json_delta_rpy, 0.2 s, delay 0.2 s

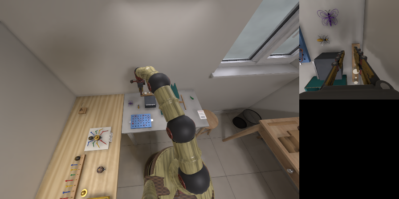R 737 310 106, 3 0 -100, 99 12 3, 33. Base. Camera 54 198 951, 57 2 -82, 3 -100 0

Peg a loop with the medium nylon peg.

{"arm": {"position": {"x": 5.7, "y": -0.2, "z": -9.4}}}
